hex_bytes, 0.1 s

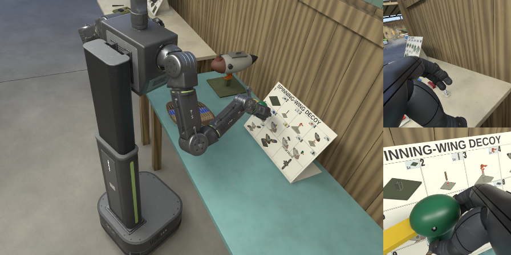R 413 898 1127, 19 74 64, 96 0 -28, 30, tips 12 12 105, 20 56 106, 4 55 105, -9 36 47, -18 35 43. L -118 801 1753, 56 79 26, 3 29 -96, 50, tips 12 -7 104, 20 -70 105, 6 -70 105, -8 -34 55, -18 -33 50. Base. Camera 1888, 5 67 74, 100 -8 0

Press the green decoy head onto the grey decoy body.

8DC766872895812771CF98008008008008008008008008008008008008008008007FB7FA80580080080060F800800800800800800800800800800800800800800800800800800
